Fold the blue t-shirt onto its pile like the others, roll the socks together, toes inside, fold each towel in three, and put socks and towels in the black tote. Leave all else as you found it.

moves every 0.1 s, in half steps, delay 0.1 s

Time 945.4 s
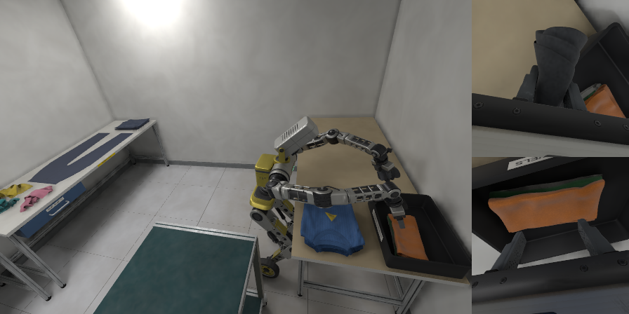C532 R670735435540592497524492597082e577691442 L696730510542590503528490405035e636685570

L489502451501526498500
L487502450501526498500
L487500452501526498500
L487500452501526498500
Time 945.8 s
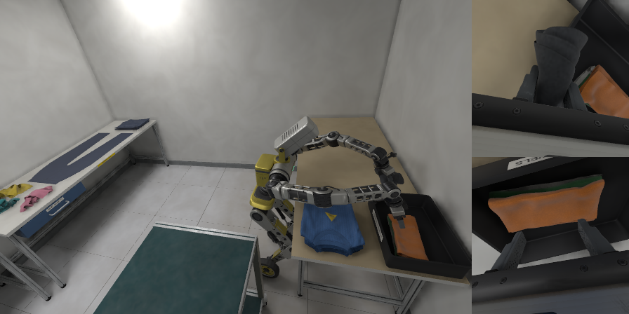C532 R670735435540592497524492597082e577691442 L694731499544590495509490401035e635687565

L490504453499524498500
L495514464500518500500
L499526477502512499500
L500532481501508498500
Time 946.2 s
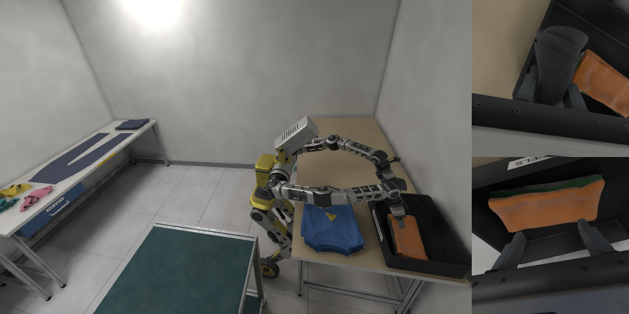C532 R670735435540592497524492597082e577691442 L692732490543590488492491401035e633690559

L501532483499506498500
L501530483499506498500
L503532482501508498500
L503532482501508498500
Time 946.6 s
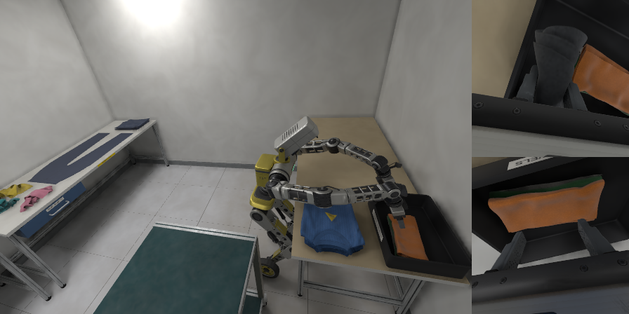C532 R670735435540592497524492597082e577691442 L692739486543589486486491401035e632694556

L502530485500508500500
L499516490
hold
L500500500
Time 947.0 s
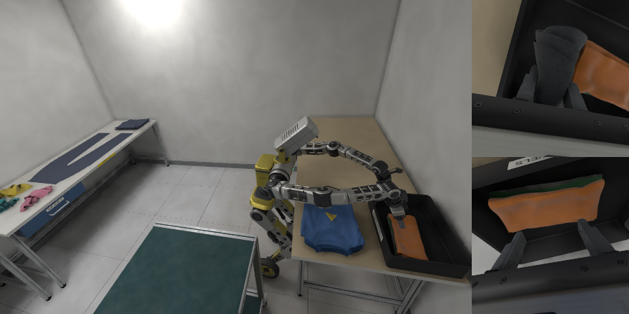C532 R670735435540592497524492597082e577691442 L692745483543589484481492402035e632698553

hold
hold
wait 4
L502514501
L503528503
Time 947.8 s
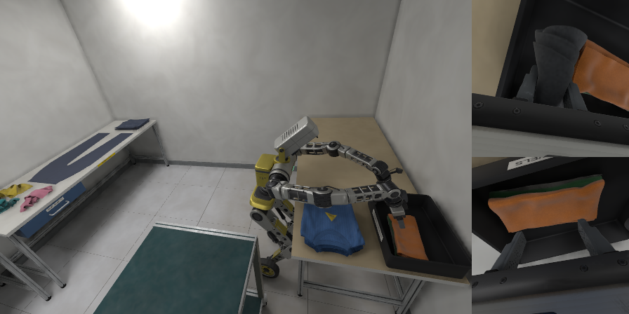C532 R670735435540592497524492597082e577691442 L692745483543589484481492402035e632698553

L504536505502502499500
L502534506
L502534506500502500500
L504534505
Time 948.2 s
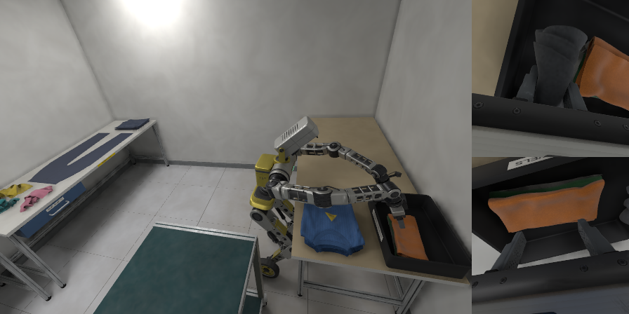C532 R670735435540592497524492597082e577691442 L693752484543589485480493402035e633700555

L503530503502500499500
L500526500
L499522498504498499500
L502524499504498499500
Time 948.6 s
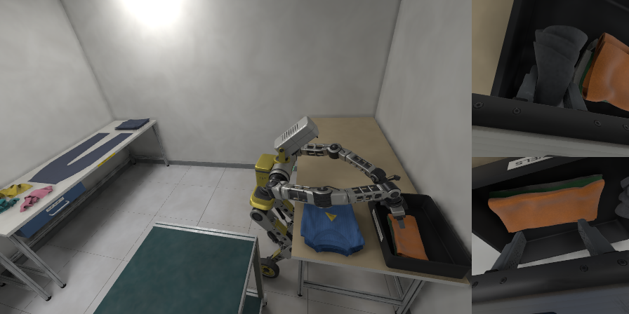C532 R670735435540592497524492597082e577691442 L693758484543589485480494402035e634703555

L501522496504498499500
L500516494503498497500
L498512494
L498512494501500498500
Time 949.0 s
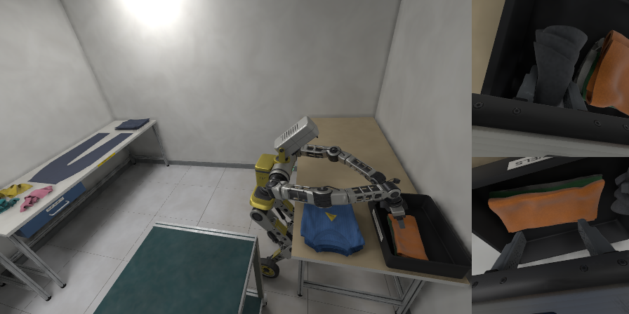C532 R670735435540592497524492597082e577691442 L694763483545589489482497402035e633707552

L500510494501500498500
L500508494
L501506496
L499508496
